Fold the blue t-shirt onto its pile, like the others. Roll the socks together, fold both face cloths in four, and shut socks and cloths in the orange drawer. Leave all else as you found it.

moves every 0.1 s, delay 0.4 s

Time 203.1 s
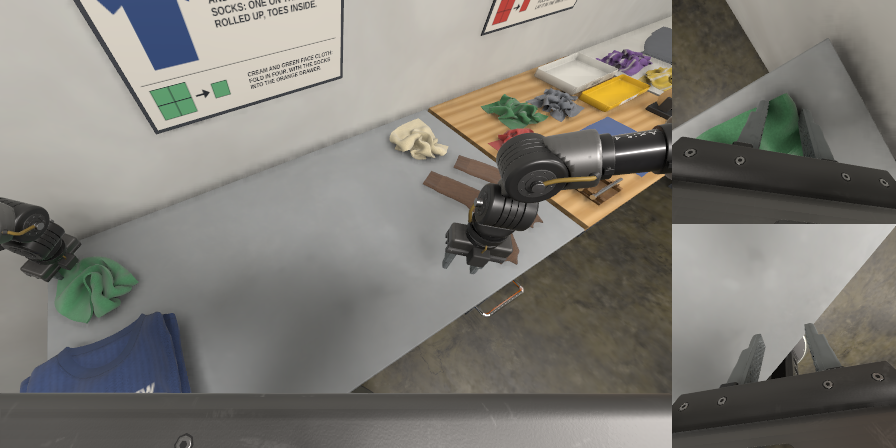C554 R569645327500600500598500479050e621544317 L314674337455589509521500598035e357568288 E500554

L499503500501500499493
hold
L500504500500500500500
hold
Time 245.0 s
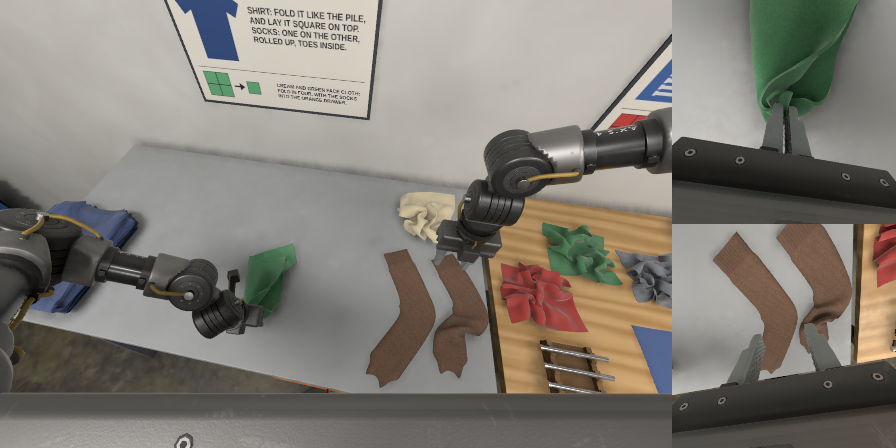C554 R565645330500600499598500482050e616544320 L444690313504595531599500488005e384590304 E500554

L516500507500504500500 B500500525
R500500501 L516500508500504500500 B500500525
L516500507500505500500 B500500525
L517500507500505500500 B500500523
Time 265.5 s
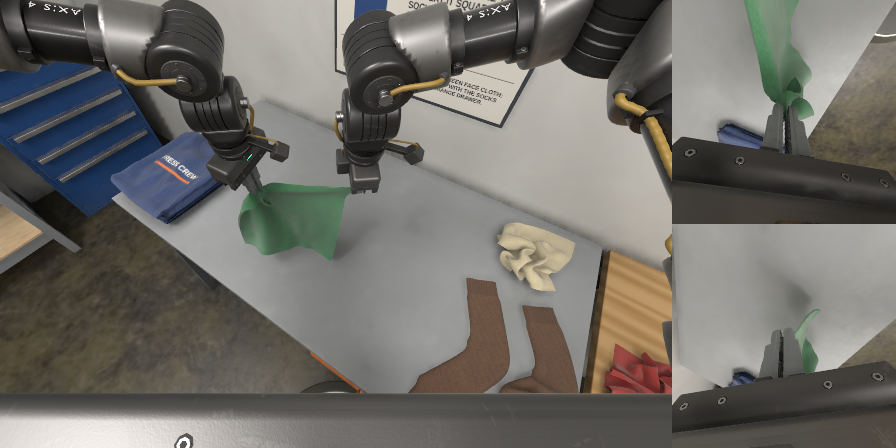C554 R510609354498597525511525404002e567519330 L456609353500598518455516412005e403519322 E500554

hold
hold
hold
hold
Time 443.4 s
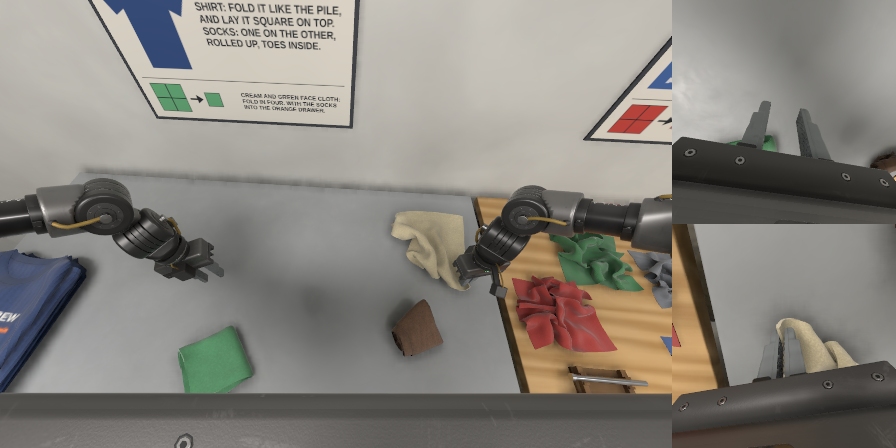C554 R586676332499600500402499479004e629574304 L423661327525597506594475523033e360565293 E500554

R500500472499505500500
R499500471500505500500
R499500473500505500500e507500491
R500500484
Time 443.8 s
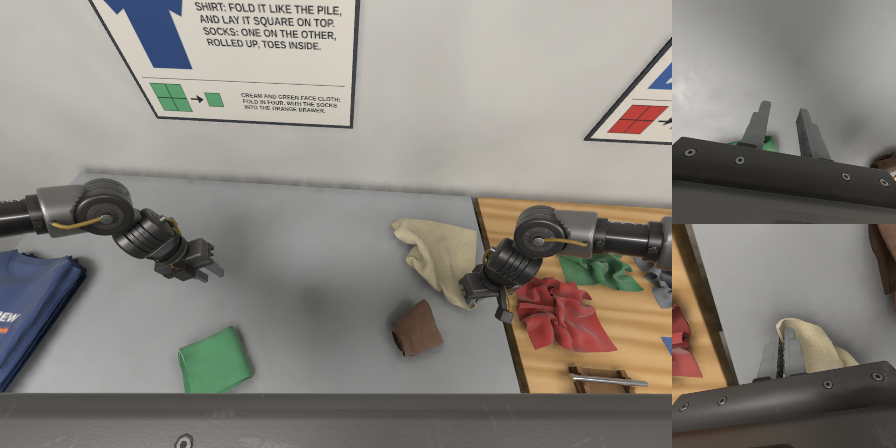C554 R587676319500600500401500487004e635575298 L423661327525597506594475523033e361566293 E500554

R500500495
hold
hold
hold
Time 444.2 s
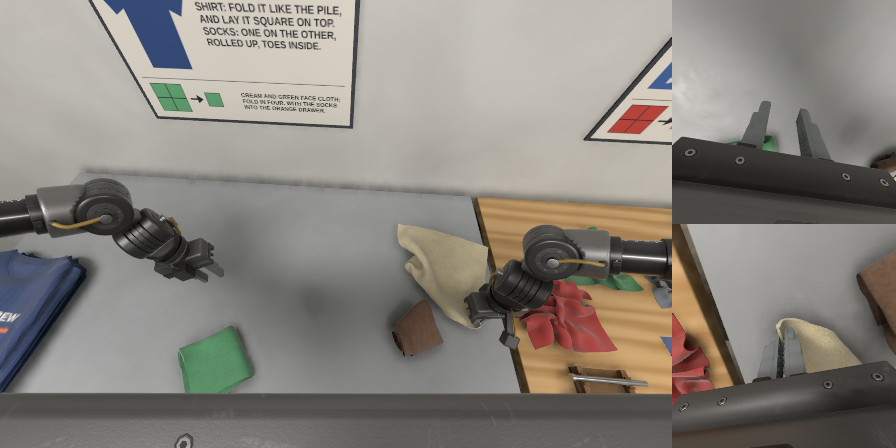C554 R587676306500600500400500495004e638576293 L423661327525597506594475523033e361565293 E500554

hold
hold
B500500499
R499500501 L501500501 B500500498
L502500501 B500500497
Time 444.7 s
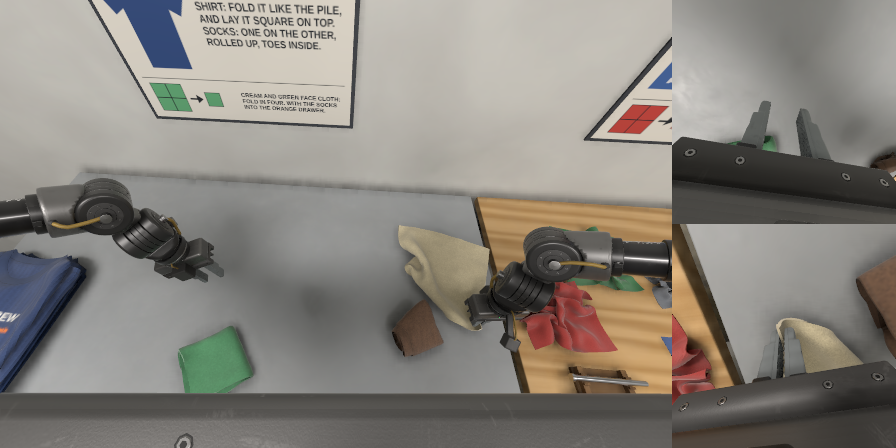C554 R587676306500600499400500495004e639576293 L423661327525597506594475523033e361565293 E500554

R499500501 L502500501500501500500 B500500495
R499500502 L502500501 B500500494
R498500502500499500500 L502500501 B500500494
R497500503 B500500493
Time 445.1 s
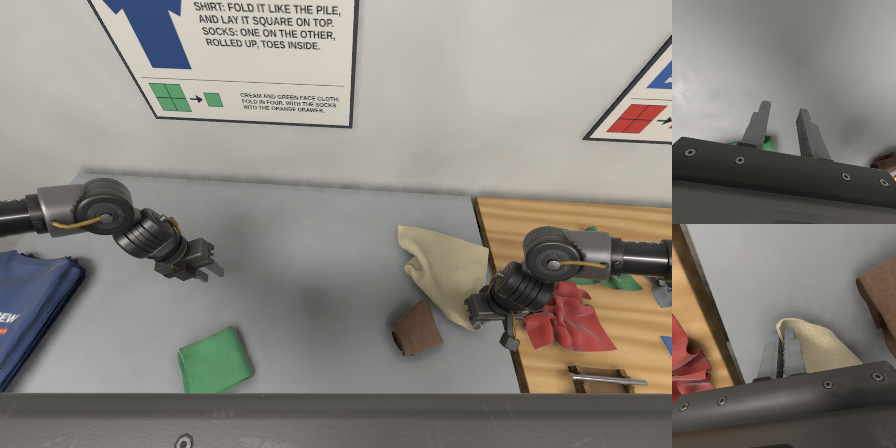C554 R586676306500600500400500495004e639576293 L423661327525597506594475523033e361566293 E500554

R496500504500499500500 L501500501 B500500492
R496500504 B500500491
R496500504500499500500 L501500501500501500500 B500500491
R495500505500498500500 L502499501 B500500490
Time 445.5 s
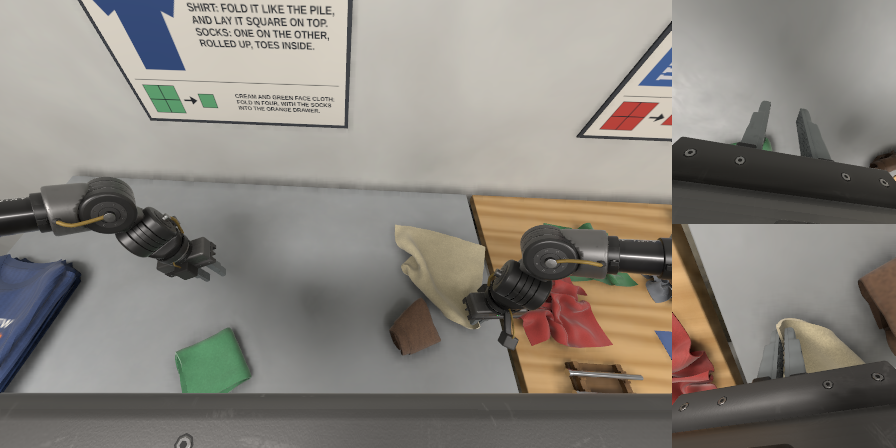C554 R586676307500600499400500494004e638576294 L424661328525597506594475522033e361566294 E500554

R494500505500498500500 B500500489
R494500505500498500500 L502500501 B500500487
R494500506 L502500501 B500500486
R493500507500498500500 L502500501500501500500 B500500486
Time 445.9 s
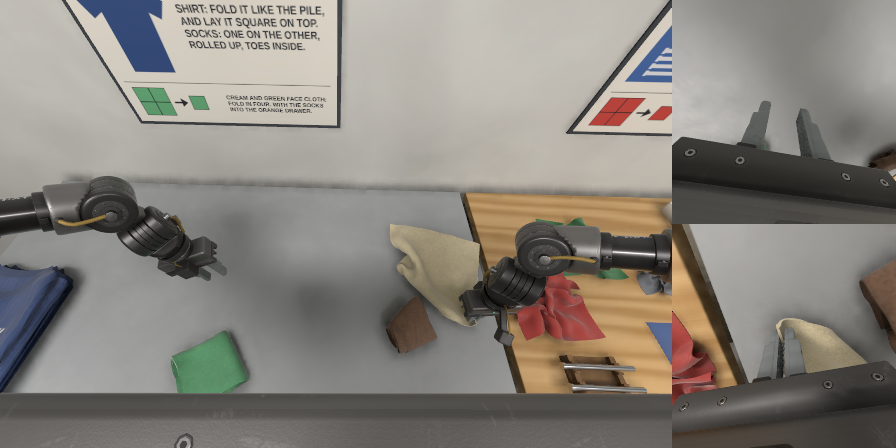C554 R584676309500600500400500492004e636577296 L425661328525597505594475522033e361566294 E500554

R492500507500497500500 B500500486
R491500508 L501500501 B500500485
R491500508500498500500 L502500501 B500500484
R490499508500497500500 L502500501 B500500483
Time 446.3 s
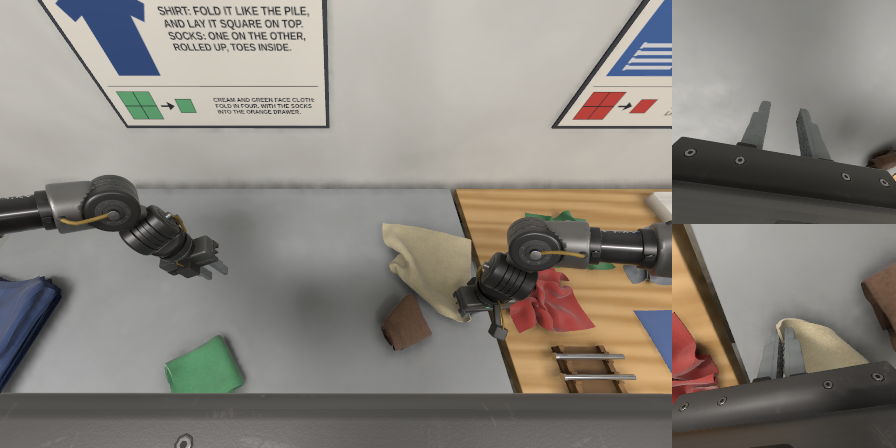C554 R581676311500600499401500489004e633577299 L425661329525597505594475521033e362566294 E500554

R490499508500497500500 L502500501 B500500482
R490500508500497500500 B500500481
R488500509500497500500 L501500501500501500500 B500500480
R488500510500497500500 L501500501 B500500480
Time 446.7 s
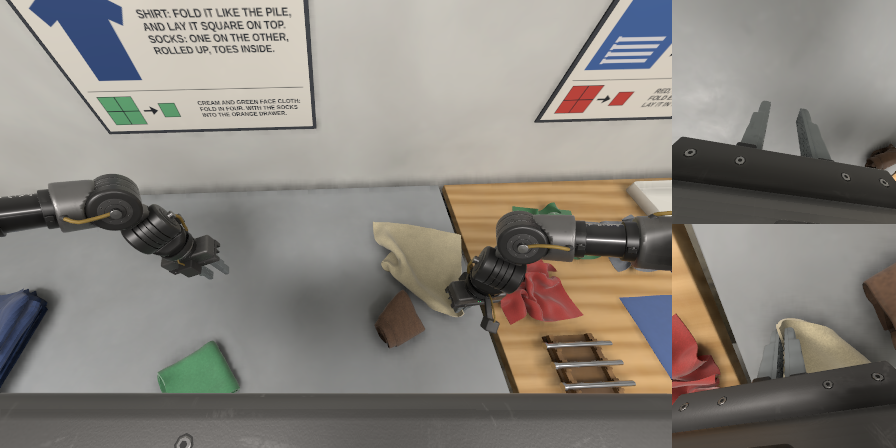C554 R578677314500600499401500486004e630578302 L426661329525597505594475521033e363566295 E500554

R487500510500496500500 B500500480
R487500509500496500500 B500500479
R486500509500496500500 L501499500 B500500479
R486500509500496500500 B500500478
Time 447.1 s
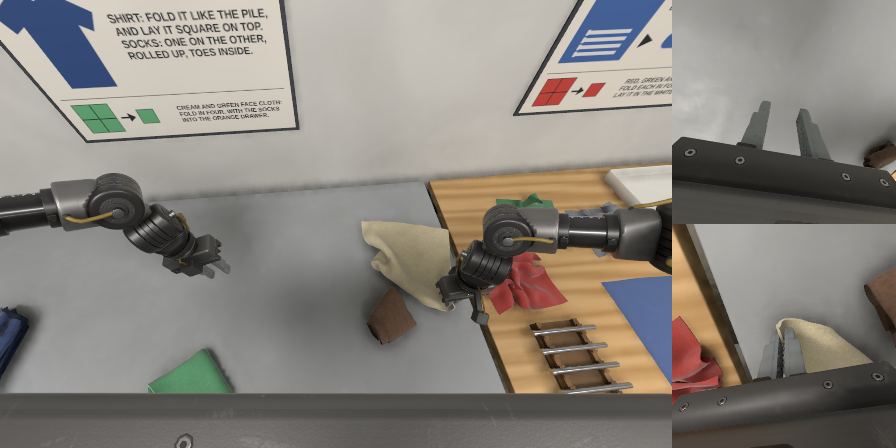C554 R572676318500600499402500480004e625579307 L427661330525597505595475520033e363566295 E500554

R486500509501496500500 L501500501 B500500478
R485500509501496500500e485499511 L501500501 B500500477
R484500510500496500500 L501500500 B500500477
R484499510500496500500 L501500500 B500500477
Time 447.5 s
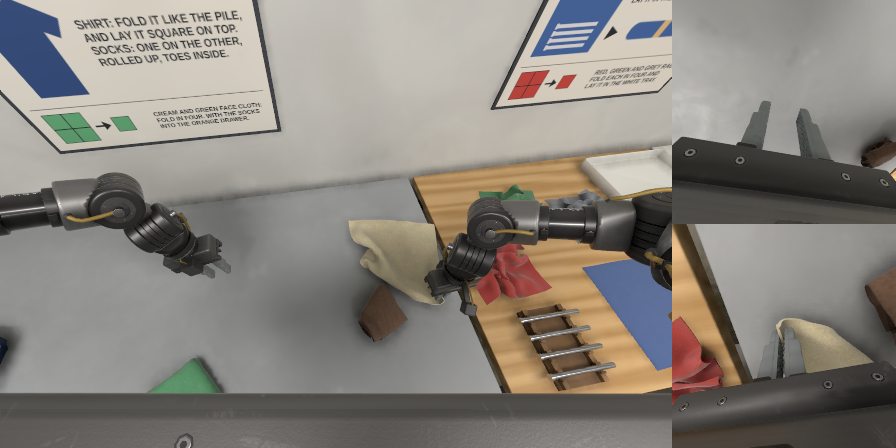C554 R566676323500600499404500473004e619580311 L427661330525597505595475520033e363566295 E500554

R483499509500496500500 L501500500 B500500476
R483500509500496500500 L501500500500501500500 B500500476
R483500509500495500500 B500500475
R482500508500495500500 L501500501 B500500475
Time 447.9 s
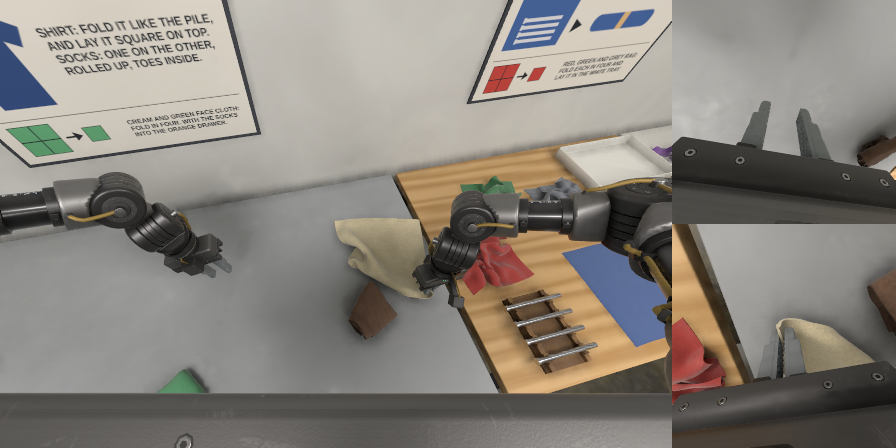C554 R559677327500600500406500467004e612580316 L427661330525597505595475520033e363566295 E500554

R482500508500496500500 B500500475
R481500508500496500500 B500500475
R481500508500495500500 B500500475
R481499508500495500500 B500500475
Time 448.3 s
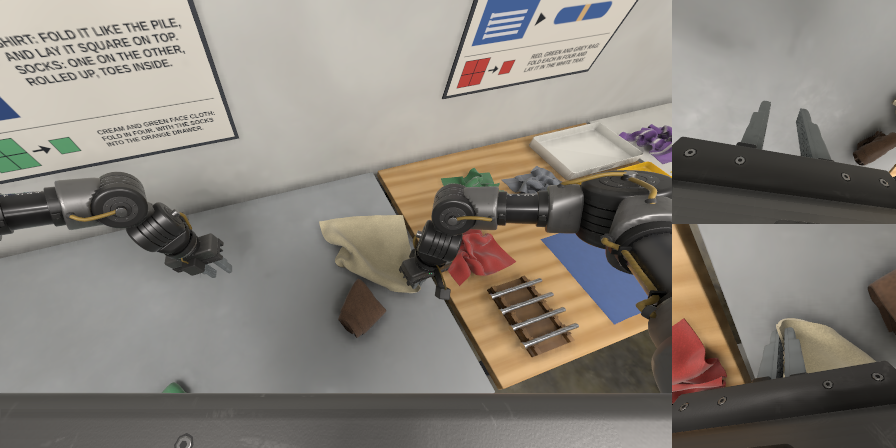C554 R551676331500600500408500460004e605580320 L428661330525597505595475519033e363566296 E500554

R480499507500495500500 B500500475
R481500507500495500500e480497508 B500500475
R481500507501495500500 B500500475
R480500506501496500500 B500500475
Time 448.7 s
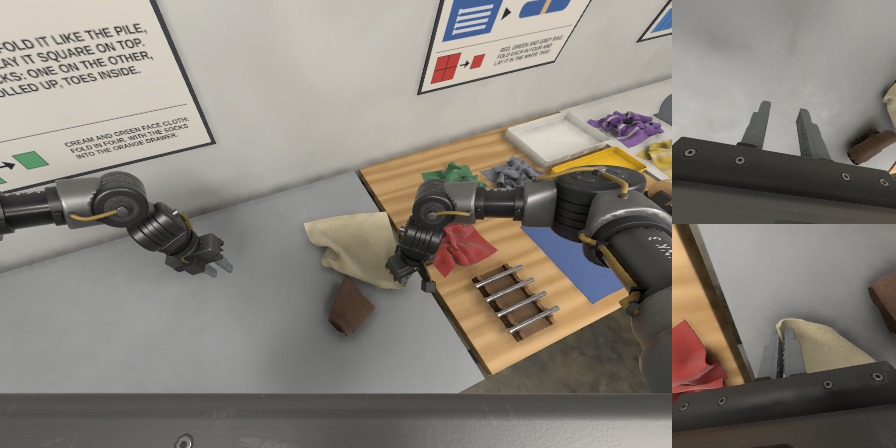C554 R543677334500600499411500454004e597581323 L428661330525597505595475519033e364566296 E500554

R480500505500496500500 B500500476
R480500505500495500500 B500500476
R480499505500495500500 B500500476
R480499504500496500500 B500500476
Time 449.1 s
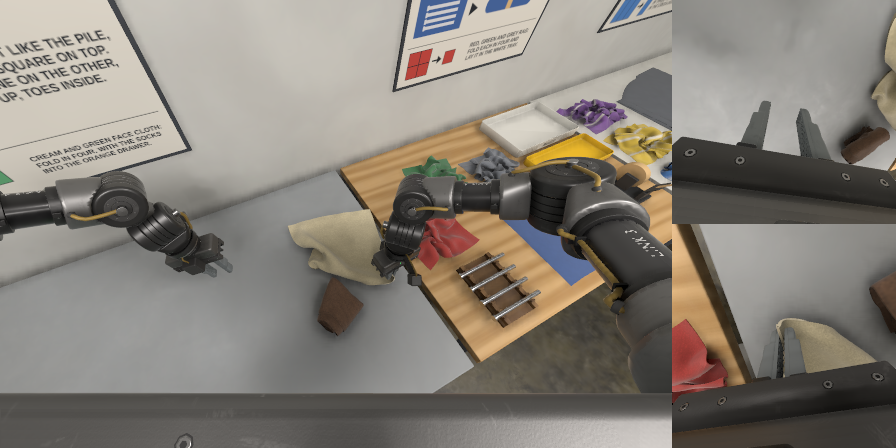C554 R534676337500600500415500447004e588580326 L428661330525597505595475519033e364566296 E500554

R481500504500496501500 L500500499 B500500476
R481500504500495501500 L499500499 B500500477
R481500503500495500500 B500500477
R481500503500496500500 L499499499 B500500478
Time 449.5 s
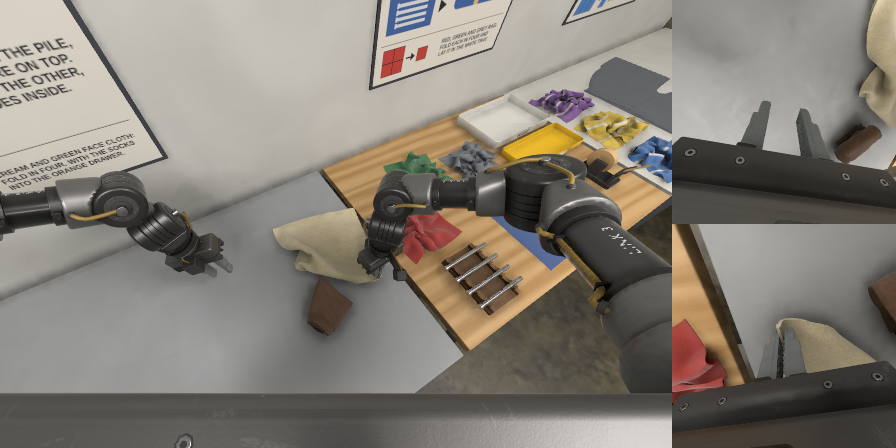C554 R527676339500600499419500442004e580580327 L428661330525597505595475519033e364566297 E500554

R481500502500496500500 B500500478
R482500502500496500500 L499500500500499500500 B500500479
R482500502501496500500 B500500478
R483499501501496500500 L500500499 B500500479
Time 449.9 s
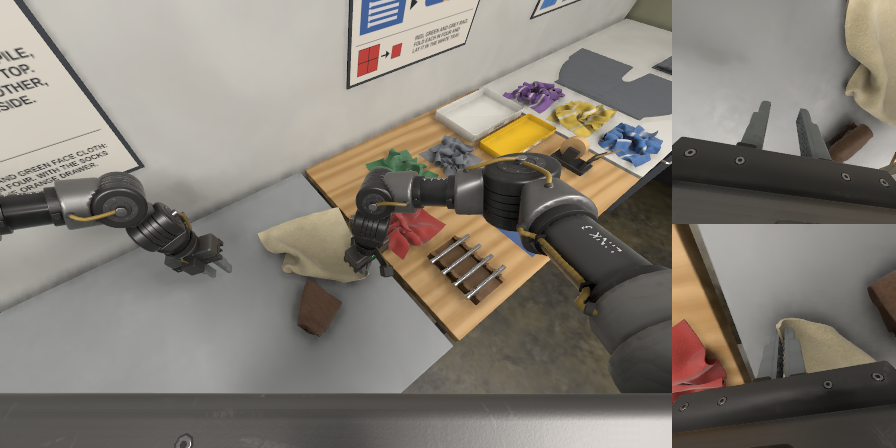C554 R517676340500600499424499435004e570581329 L427661330525597505595475519033e363566296 E500554

R483499501500496500500e480496501 B500500480
R483500501500496500500 L499500499 B500500481
R483500501500496500500 L498500499 B500500481
R483500500500496500500 L498500499 B500500482
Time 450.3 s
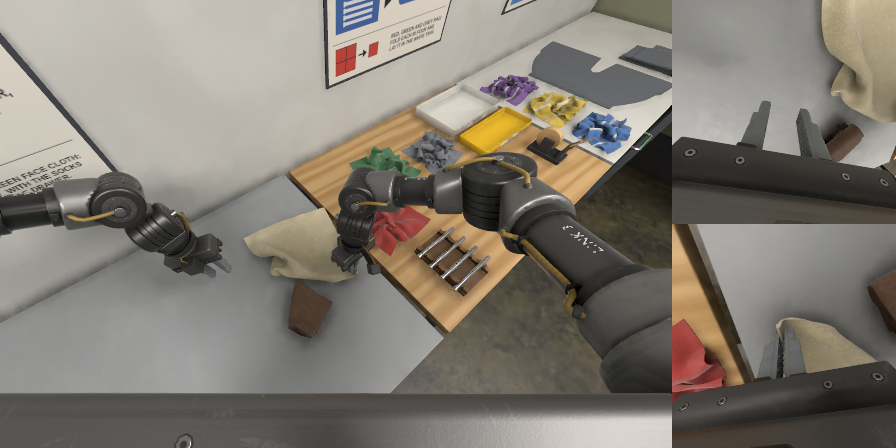C554 R509676341500600500428500430004e562581329 L427661330525597505595475520033e363566295 E500554

R484499500500497500500 L499500499 B500500483
R485499500500497500500 L499499499500499500500 B500500484
R486500500500497500500 L499499498 B500500484
R487500500500497500500 L499500499 B500500485
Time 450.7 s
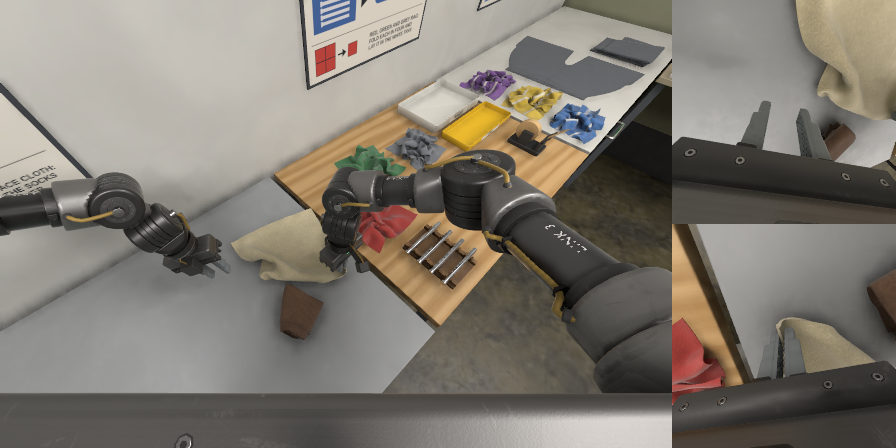C554 R502676341500600499432499426004e555580328 L427661330525597505595475520033e364566296 E500554

R487500499501497500500 L499500499 B500500486
R488500499501497500500 L499500499 B500500487
R488500499500497500500 L499500499 B500500488
R489500499500498500500 L499500499500499500500 B500500489
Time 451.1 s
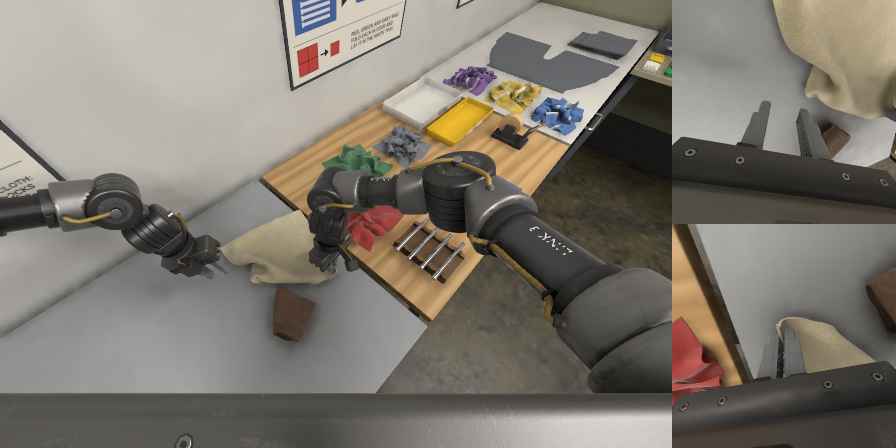C554 R495676341500600499437499422004e547580327 L426661329525597505594475521033e363566295 E500554

R490500499500498500500 L499500498 B500500489
R491500499500498500500 L499500498 B500500490
R491499499500498500500 L499500499 B500500491
R492499499500498500500 L498500499 B500500492
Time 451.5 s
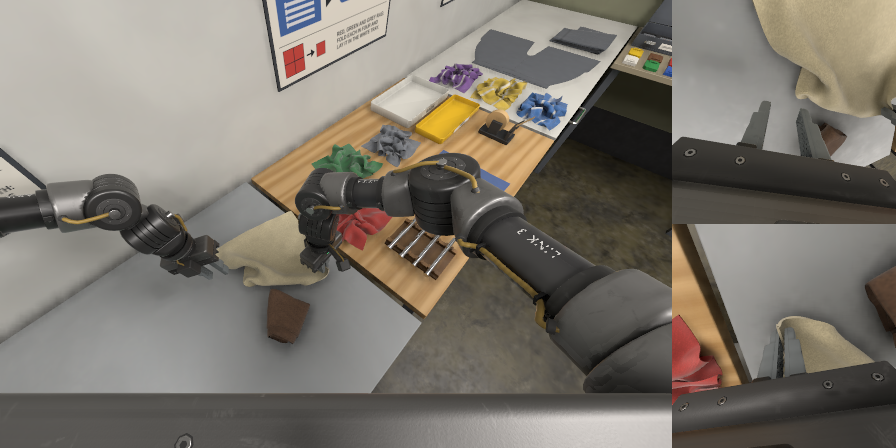C554 R489676341500600500441500420004e541580325 L425661329525597505594475521033e362566295 E500554

R493500499 B500500493
R493500499500499500500 L498499499500499500500 B500500494
R494500499500499500500 L498499498 B500500495
R495500499500499500500 B500500496
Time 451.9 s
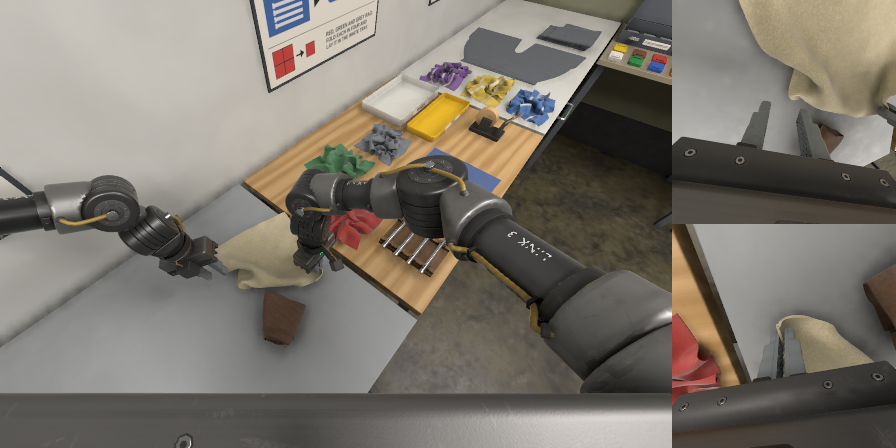C554 R485676341500600499443500418004e536580324 L425661328525597505594475521033e362566294 E500554

R496500499500499500500 L499500499 B500500497
R497500499 L498500499
R497500499 L498500498 B500500499
R498500500500499500500 L499500498500499500500
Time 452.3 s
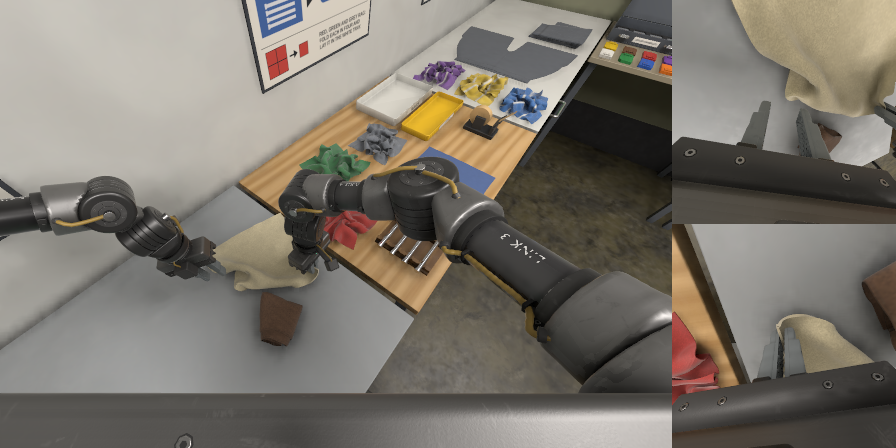C554 R483676340500600499445500417004e533579322 L424661328525597506594475522033e361566294 E500554

R499500500 L499500499
R499499500
hold
hold
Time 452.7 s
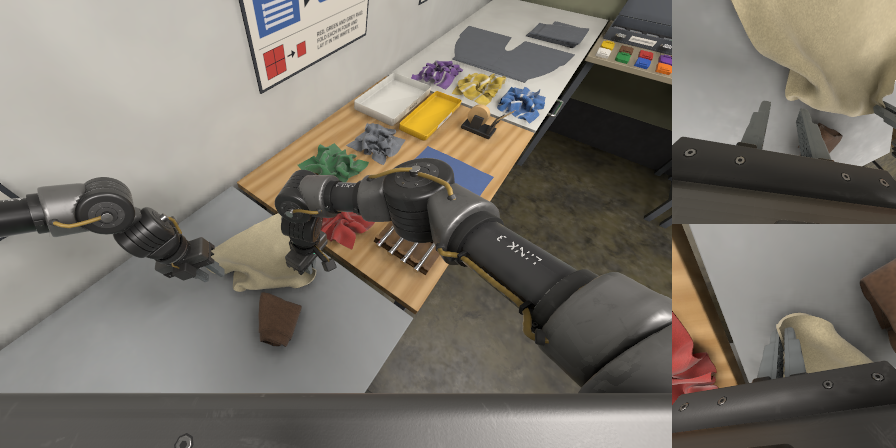C554 R481676340500600499446500416004e531580322 L423661327525597506594475523033e361566293 E500554

hold
R500500500502501502500 L503497514500497502500
R500499499503502504500 L506494529501494505503
R501499499503503505500 L510493535501493506500
R501500501503503505500 L511495535501493506500
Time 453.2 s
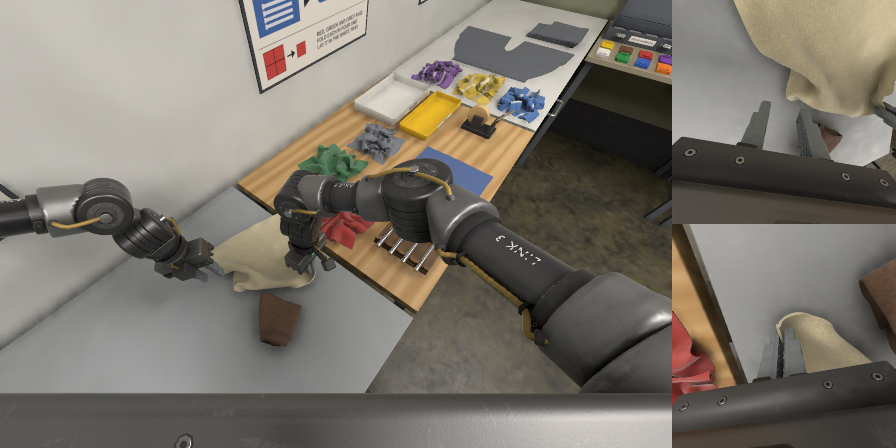C554 R481676340500600499447500416004e531579322 L423661327525597506594475523033e361566292 E500554

R500500500503503505500 L510497534501492506500
R499499499503503505500 L510498533502492506500
R499499499504503505500 L511499533502493506500
R500499500504503504500 L513499533501493506500
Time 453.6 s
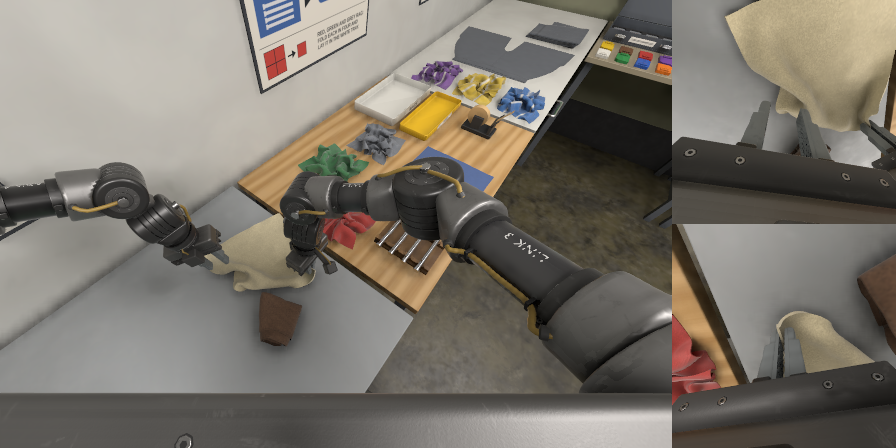C554 R481676340496600503444500417004e536580323 L425659337519598508593479530036e367565300 E500554

R500499500503502503500 L515501533501493505503
R501500500502502503500 L516502532501494505500e535499521
R500500500 L516505532501494505500e540501521
R500500500501501502500 L516507533502494505500e542503519
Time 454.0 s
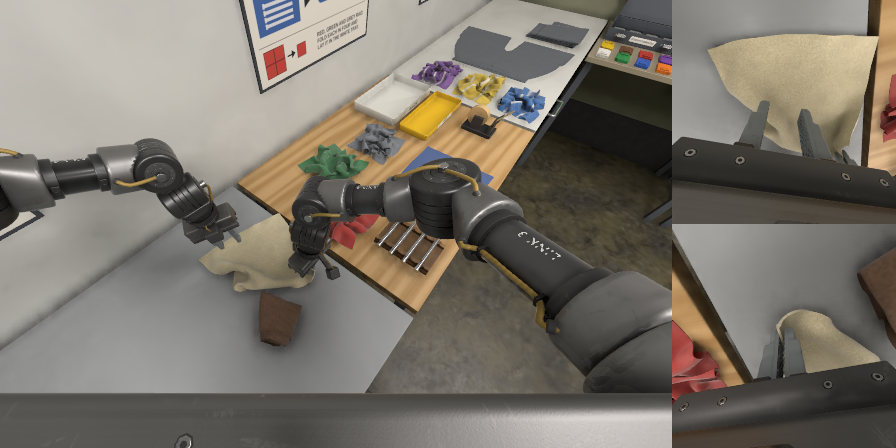C554 R480676340489599508441500419004e543582325 L430659352509599511591487540036e379565311 E500554

R500500500501501502500 L517510533502494505500
R500500500502501502500 L518512533501494505500
R500500500502502502500 L520514533501494505500
R500500499501502502500 L519514530502495504500
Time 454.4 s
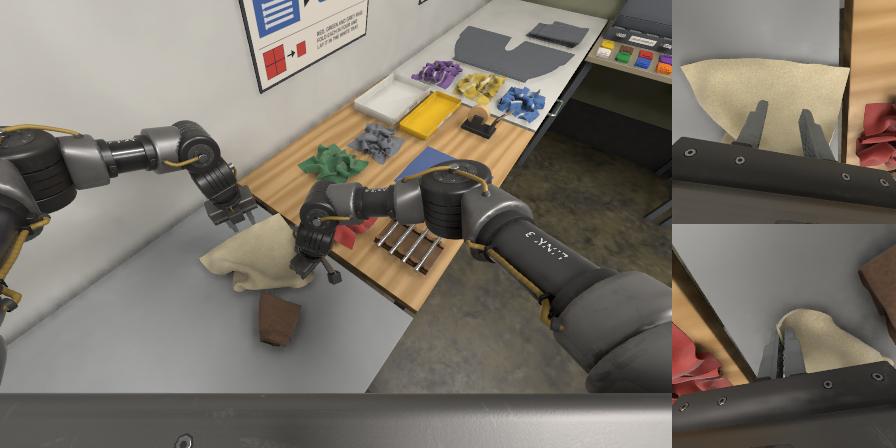C554 R480676340485598512439500421004e547583325 L436660367501599512587493549039e395565321 E500554

L512509518501497503500
R500500500 L504503506
L499500501501500500500
hold
